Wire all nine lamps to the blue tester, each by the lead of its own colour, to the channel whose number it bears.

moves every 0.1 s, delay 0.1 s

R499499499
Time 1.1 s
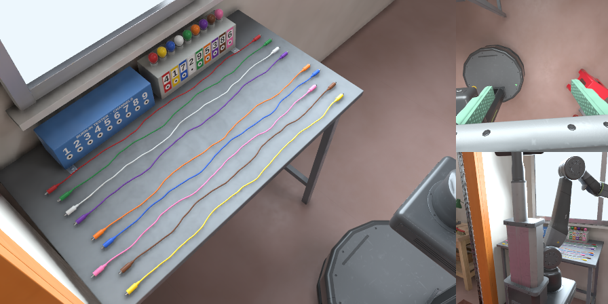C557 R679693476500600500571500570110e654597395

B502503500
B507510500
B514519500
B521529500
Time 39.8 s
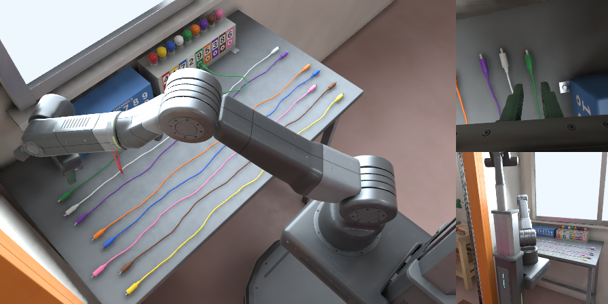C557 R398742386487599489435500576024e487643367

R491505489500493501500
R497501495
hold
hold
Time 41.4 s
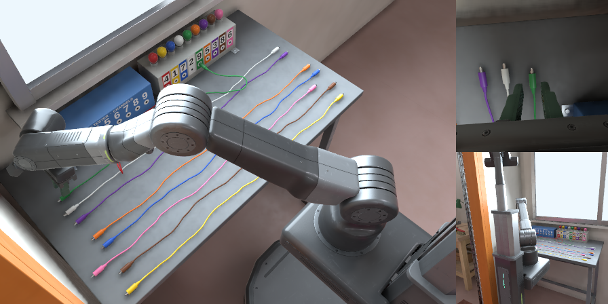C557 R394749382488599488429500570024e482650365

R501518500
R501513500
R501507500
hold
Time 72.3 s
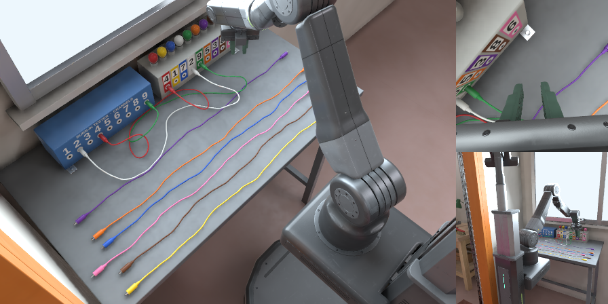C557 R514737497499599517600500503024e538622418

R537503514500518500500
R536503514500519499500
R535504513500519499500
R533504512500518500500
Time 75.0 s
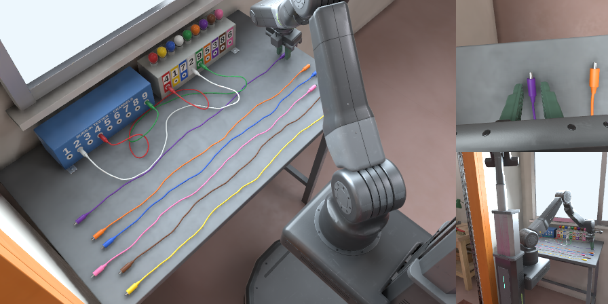C557 R550756512512598512572500430024e549635437

hold
hold
hold
R500499499500500500475
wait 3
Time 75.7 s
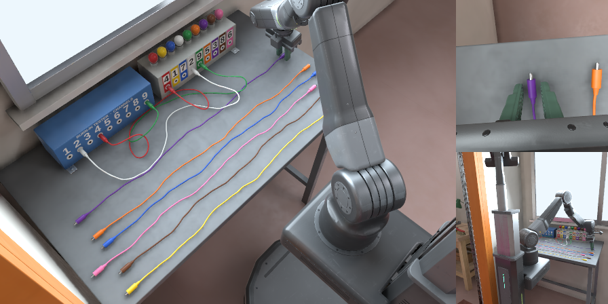C557 R550757512512599512572500430024e549636437

hold
hold
R499494498500498500500
R496486498500493500500
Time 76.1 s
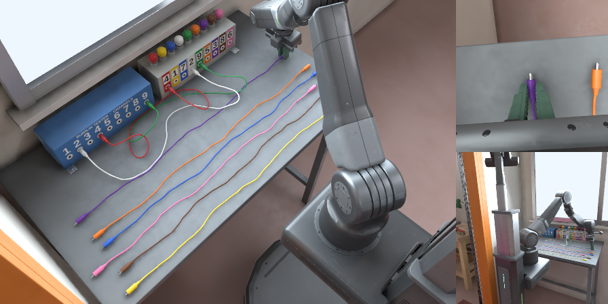C557 R550757512512599512572500430010e549636437

R493478498500488500500
R490473497500484500500
R487469496500482500500
R485467495500481500500
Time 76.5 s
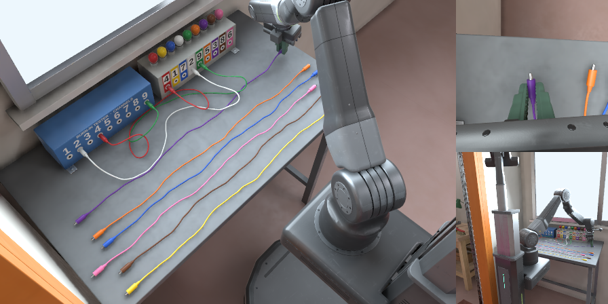C557 R548749511510599514582500442010e550631433

R482468495500481500500
R479470495500481500500
R477475494500482500500
R476482493500482500500
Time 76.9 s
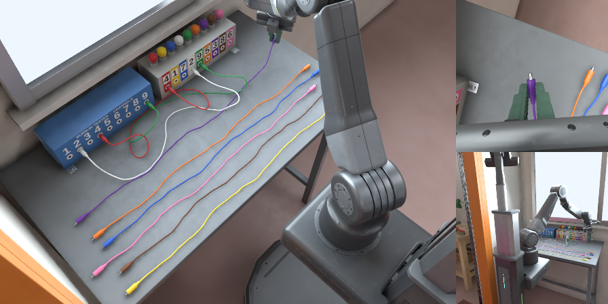C557 R540735510506598516595500468010e549624426

R474488493500481500500
R473492493500481500500
R472495492500481501500
R472497492500482501500
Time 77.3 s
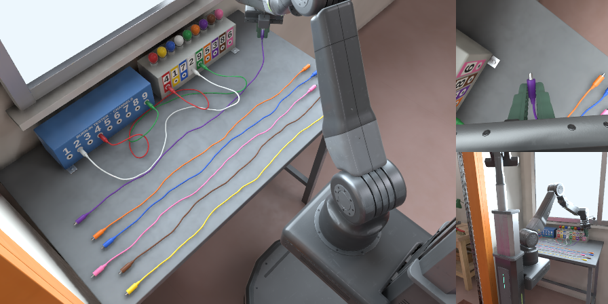C557 R527730507501598517600499499010e545621421

R472500492500482500500
R473502493500481500500
R473505493500481501500
R474509493500481501500
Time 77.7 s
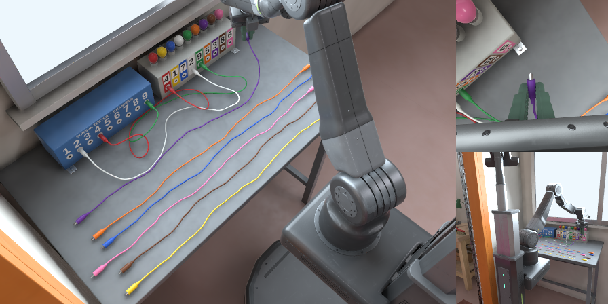C557 R515730504496599517596500526010e541622420

R476514493500481500500
R478519493500482500500
R480523494500482500500
R482525495500481500500
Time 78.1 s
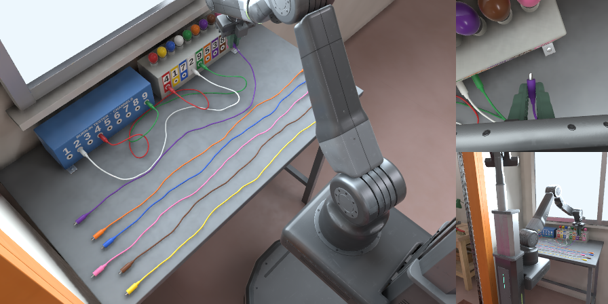C557 R506736502492599515587500549010e537625421

R486524495500483500500
R490520496501487501500
R493514497501492501500
hold
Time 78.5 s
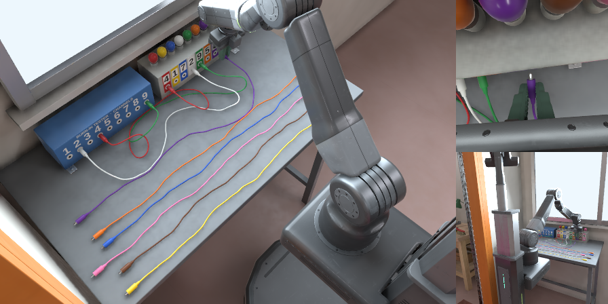C557 R500746501488598513573500568010e532631425

hold
hold
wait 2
R498499502
R497500504
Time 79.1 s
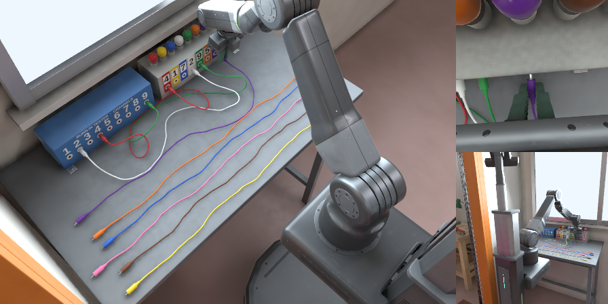C557 R499748500487598513571500570010e532632425

R496500504
R495499504
R495498504
R494499505
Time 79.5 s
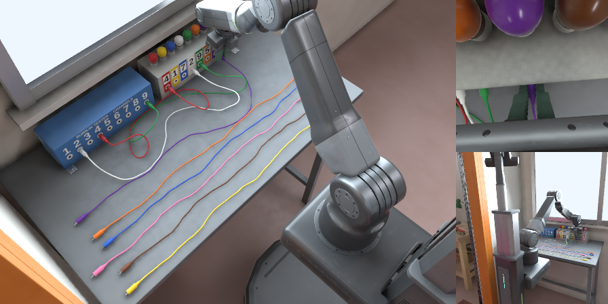C557 R497748502488598512571500570010e531634426

R493499507500500500500
R491499508
R493499507
hold
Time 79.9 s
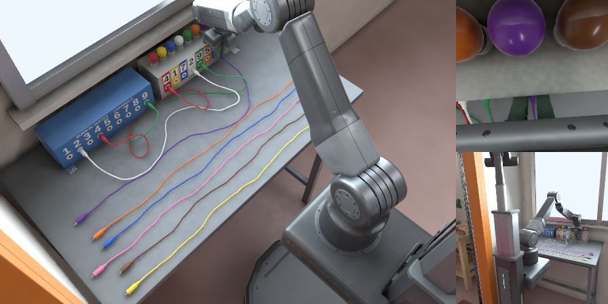C557 R496748504489599511571500570010e529636428

hold
R498499502
R501499499
R501499498
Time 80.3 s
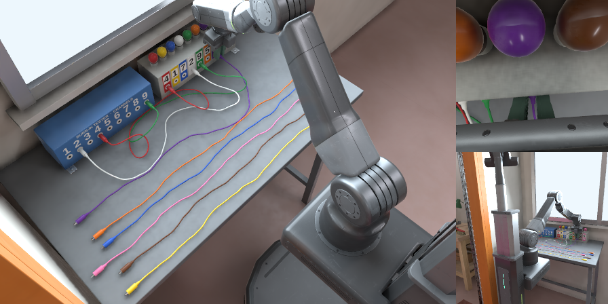C557 R496748504489599511571500570010e529636427

hold
hold
R500499499500500500514
hold
hold
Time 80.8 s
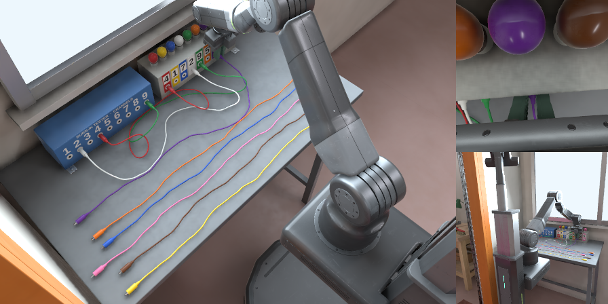C557 R496748504488599512571500570012e530635427

hold
R500494496501498500500
R500485490501494500500
R495478482500491500500
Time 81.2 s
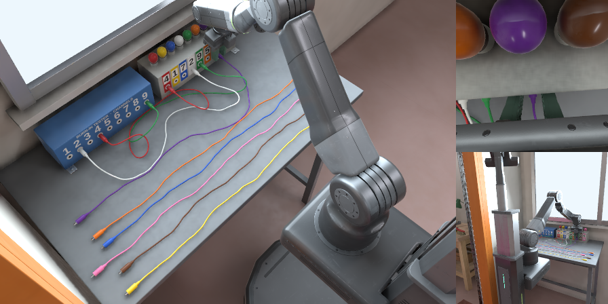C557 R496748503488599512570500571024e530634426

R489477473500488500500
R483480465500486500500
R478485458500486500500
R474491455499486500500
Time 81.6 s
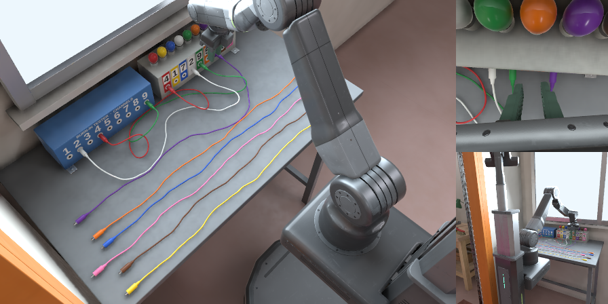C557 R491739493486598510557499582024e531626418

R472495453499486500500
R472498452500486500500
R472499452500486500500
R471500452500486500500
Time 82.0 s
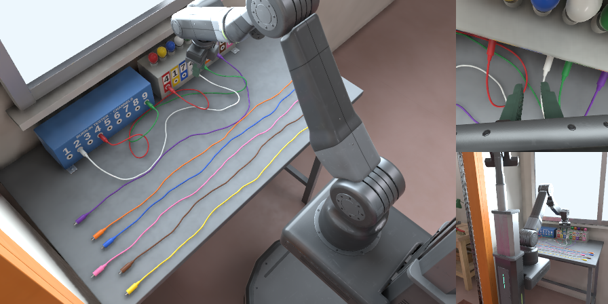C557 R479736473485599507539500592024e527621407

R471501453499486501500
R471501453499486501500
R471500453500486500500
R470501453500486500500
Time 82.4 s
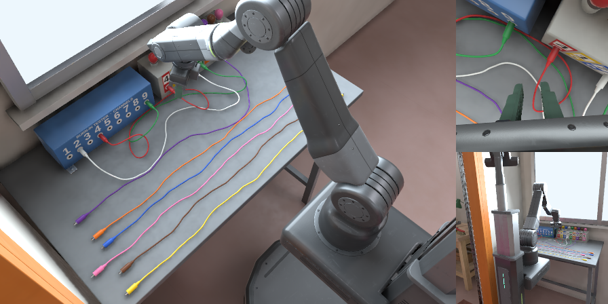C557 R467737453483598503519500598024e522618397

R470501453500486500500
R471500454499486500500
R471499453499486500500
R471499454500486501500
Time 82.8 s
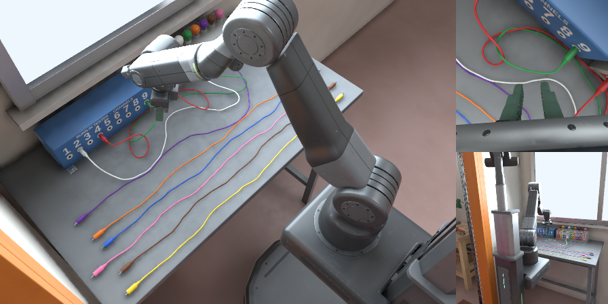C557 R453737433483599500498500600024e516618388

R470499454500486501500
R471499454500486500500
R471500454500486500500
R471500454499486501500
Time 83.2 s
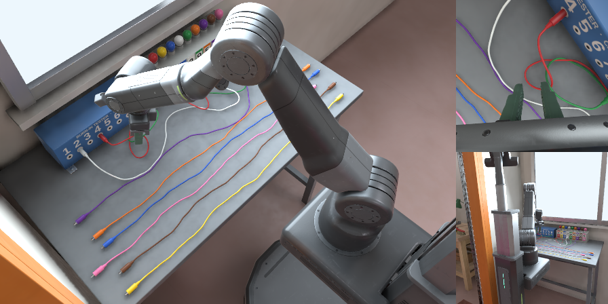C557 R440737414484599497478500597024e510619378

R471500453499486500500
R470500454500486500500
R471502454500486501500
R471503455499486501500
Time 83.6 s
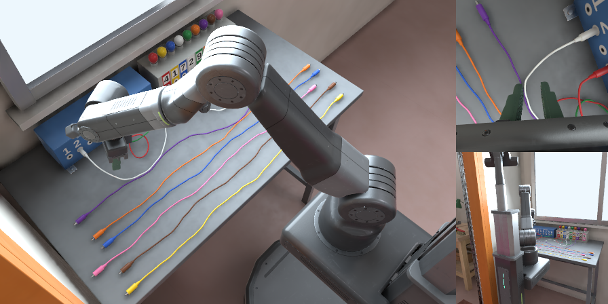C557 R425738391485599493455500590024e502624367

R472505456499486500500
R474507459500486500500
R478509463500486501500
R482509470499488501500
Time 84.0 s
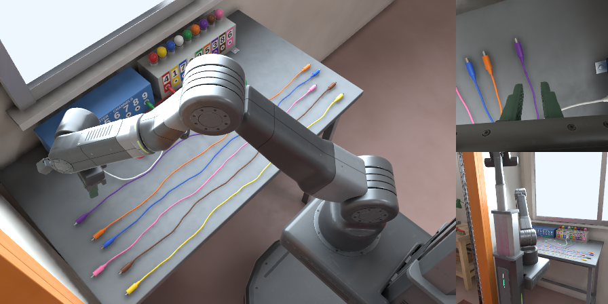C557 R413741373487599490438500578024e494632359

R487508478499491500500
R493505488500494500500
R498502495
hold
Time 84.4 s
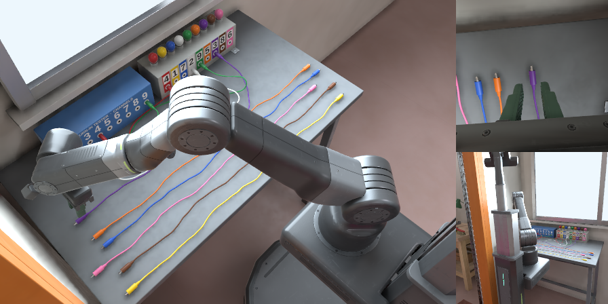C557 R408744365489599488429501570024e491636356

hold
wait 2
R502498501
R503498501
hold
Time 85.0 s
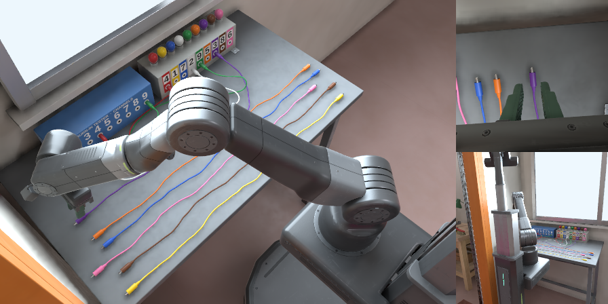C557 R408744365488599488429500570024e491636356

hold
hold
R500510500
R499521500
R498525499
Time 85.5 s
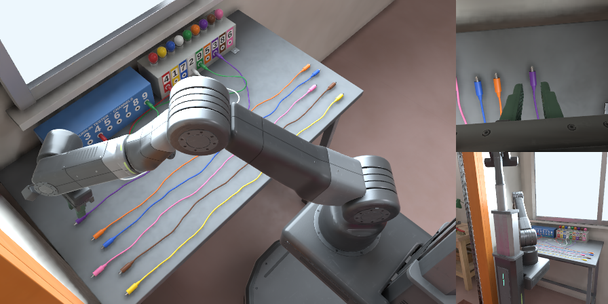C557 R408746365488599488429500570024e491636356

R499521499
R501515499
R502510500
R501504500
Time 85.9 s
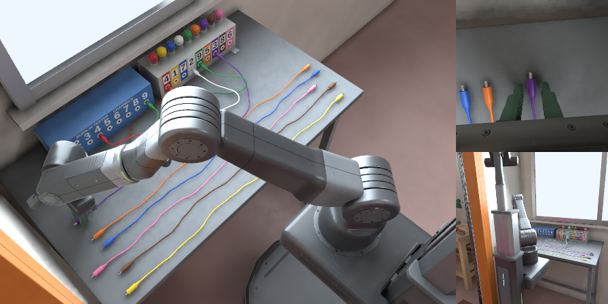C557 R407755365488599488429500570024e487642356

hold
R501499500
hold
R502499500500500501476
hold
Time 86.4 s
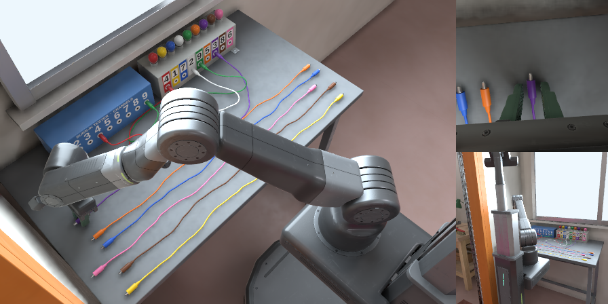C557 R407757365488599488429500570024e487642356

hold
hold
hold
hold
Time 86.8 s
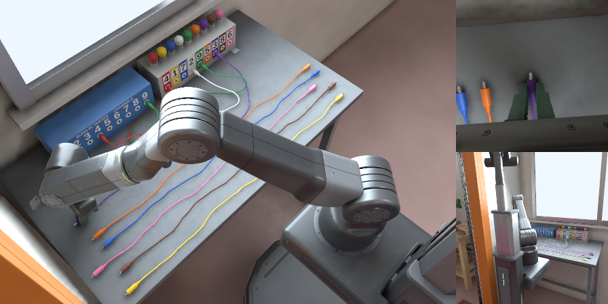C557 R407757365488598488429500570010e487642356

R501498501500501500500
R501493504500505500500
R501486508500510500500
R502480512500514500500
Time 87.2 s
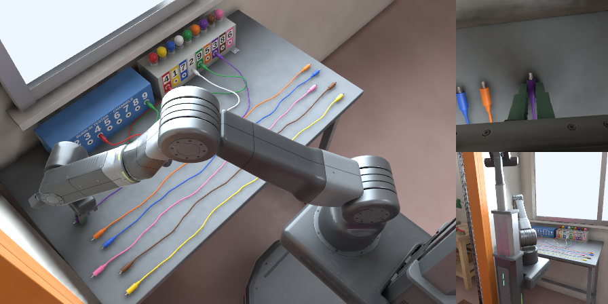C557 R407755366487598488432500574010e487642356

R503477514500517500500
R503475517500519500500
R503475519500519500500
R504476522500519500500
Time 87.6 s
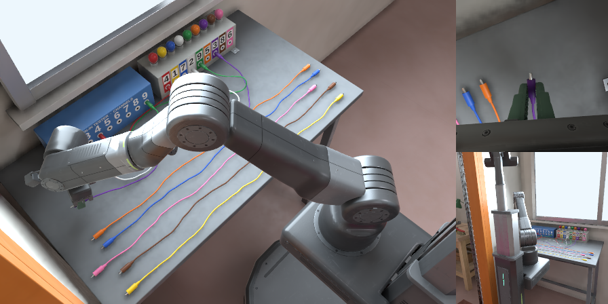C557 R408745373485598492453500588010e491636358

R504478523500519500500
R504483524500519500500
R504488525500519500500
R504492525500519500500
